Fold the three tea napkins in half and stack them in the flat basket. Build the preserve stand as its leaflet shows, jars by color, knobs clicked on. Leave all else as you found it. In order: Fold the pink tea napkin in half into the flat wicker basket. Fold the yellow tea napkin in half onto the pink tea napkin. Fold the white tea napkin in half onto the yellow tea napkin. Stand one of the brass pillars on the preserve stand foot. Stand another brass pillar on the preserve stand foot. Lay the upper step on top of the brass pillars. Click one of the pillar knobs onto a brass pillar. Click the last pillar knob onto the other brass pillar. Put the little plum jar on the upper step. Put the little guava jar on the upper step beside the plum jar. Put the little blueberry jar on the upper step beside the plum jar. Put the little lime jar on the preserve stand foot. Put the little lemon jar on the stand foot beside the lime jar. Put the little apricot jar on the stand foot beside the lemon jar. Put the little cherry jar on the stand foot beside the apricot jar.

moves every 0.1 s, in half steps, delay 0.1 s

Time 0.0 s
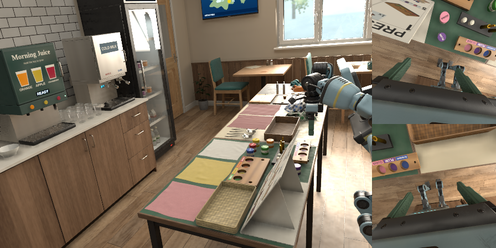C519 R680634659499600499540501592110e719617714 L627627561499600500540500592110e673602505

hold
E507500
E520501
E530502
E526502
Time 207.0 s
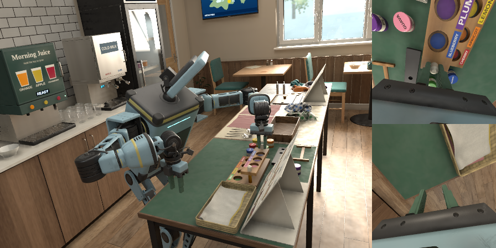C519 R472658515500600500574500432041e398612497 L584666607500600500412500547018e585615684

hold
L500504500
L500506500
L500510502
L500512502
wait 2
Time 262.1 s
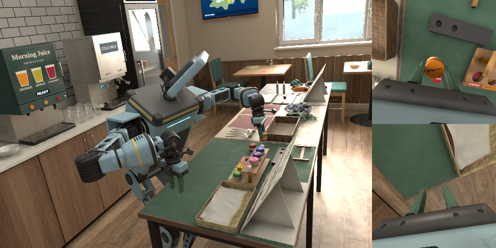C519 R472658515500600500574500432041e398612497 L591667644513599494453501412041e569615721

L428500443
L430500443e537504442
L435502438
L444500431
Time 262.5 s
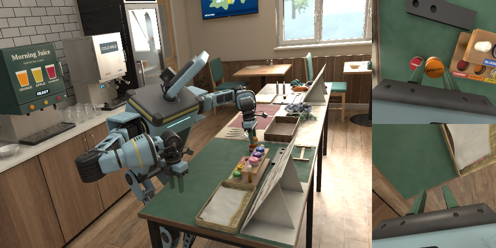C519 R472658515500600500574500432041e398612497 L575667631513599494453501412041e577617709

L451502426
L457502421
L459500419
L459502421
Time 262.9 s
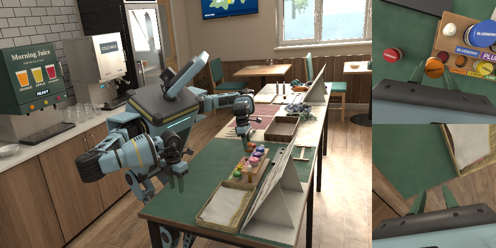C519 R472658515500600500574500432041e398612497 L565667614512599494453500412041e585620686

L468508428e510506408
L479514438
L490514453
L496514468
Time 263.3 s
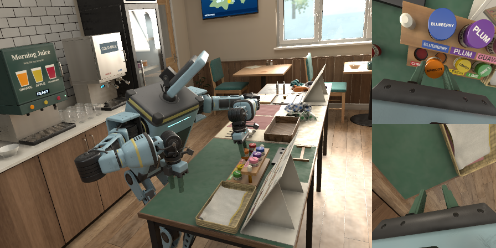C519 R472658515500600500574500432041e398612497 L558669599512599494453500412041e586622670

L500508484
hold
hold
hold
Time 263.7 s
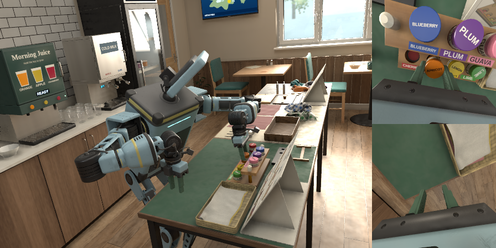C519 R472658515500600500574500432041e398612497 L558671596512599493453500412041e586623668

L500510500
L500522500
L500522500
L500518500
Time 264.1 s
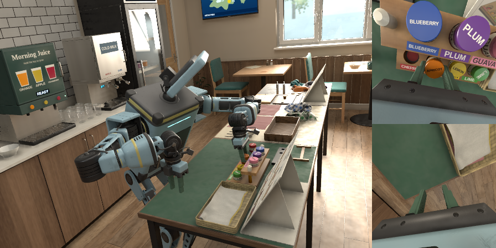C519 R472658515500600500574500432041e398612497 L558675596512599493453500412041e586625668

L498518500
L498518500
L500514500
L500512500
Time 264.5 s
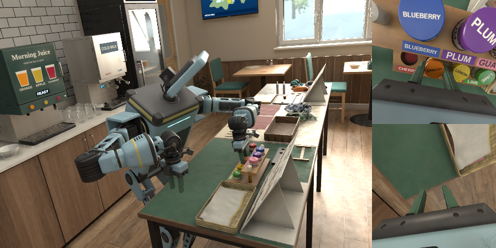C519 R472658515500600500574500432041e398612497 L558678596512599493453500412041e585627668

L500512500
L500510500
hold
L500502500
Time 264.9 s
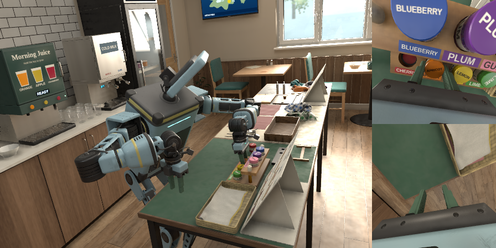C519 R472658515500600500574500432041e398612497 L558680596512599493453500412041e585628668

hold
hold
L500500500500500500510
hold
hold
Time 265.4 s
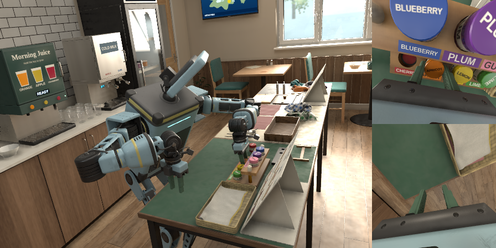C519 R472658515500600500574500432041e398612497 L558680596512599493453500412051e585628668

hold
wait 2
L500478500
L499456504
L504446518e504466514
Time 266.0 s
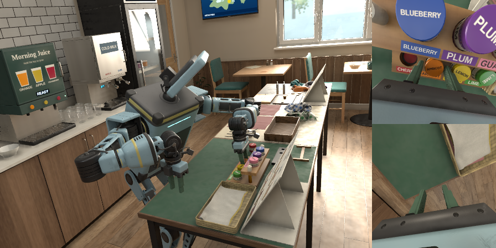C519 R472658515500600500574500432041e398612497 L558676596512599493453500412051e586626668

L513448535500500500503
L524466557
L533488578500500500505
L538498588
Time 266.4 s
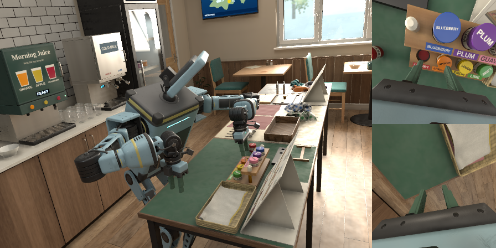C519 R472658515500600500574500432041e398612497 L563668608513599493453500412056e585620683

L538500588
L536500586
L536500586
L536500588
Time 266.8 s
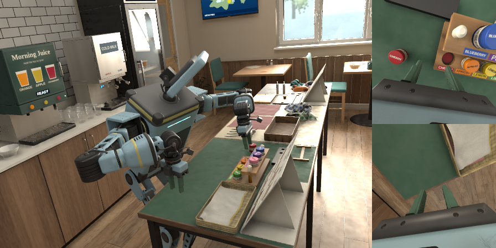C519 R472658515500600500574500432041e398612497 L571668628513599493453500412056e578618707

L536502586500500502500
L533504578
L527508565
L518516544
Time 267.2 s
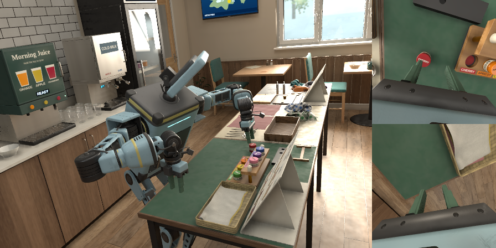C519 R472658515500600500574500432041e398612497 L578669645512599493453499412056e566614725

L511520525
L508514511
hold
hold
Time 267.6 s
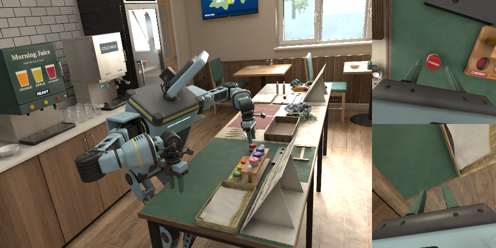C519 R472658515500600500574500432041e398612497 L580672648512599493453500412056e563613728

L498500498
L498502498
L500516498
L500530500
